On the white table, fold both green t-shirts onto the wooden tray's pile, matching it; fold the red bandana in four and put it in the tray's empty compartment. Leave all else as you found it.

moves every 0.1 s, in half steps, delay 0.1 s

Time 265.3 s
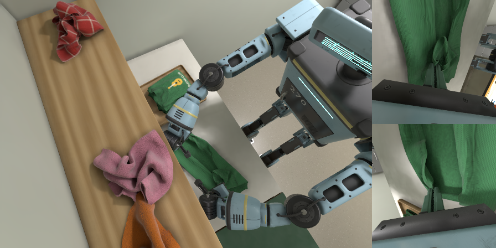C570 R507753326534587536441550436003e531678364 L545752264537584540575448541003e598680241

L492500489504502497500
L489500486504502497500
L489502486504500497500
L491502487504500497500
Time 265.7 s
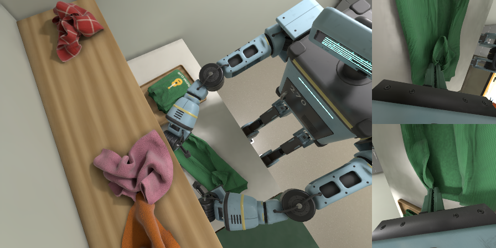C570 R507753326534587536441550436003e531678364 L544752262539582541574446539003e594680247

L495500491
L497498496501502498500e476502561
Le481502551
hold
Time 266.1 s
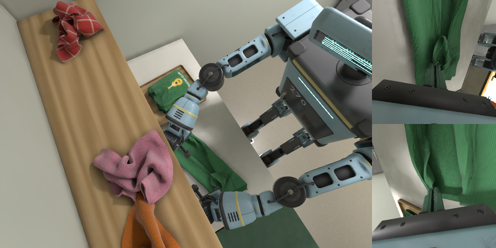C570 R507753326534587536441550436003e531678365 L542752260540581543573444538003e589681258

L501500498498500499500
hold
hold
R500500500501500498526 L501500503500500500526
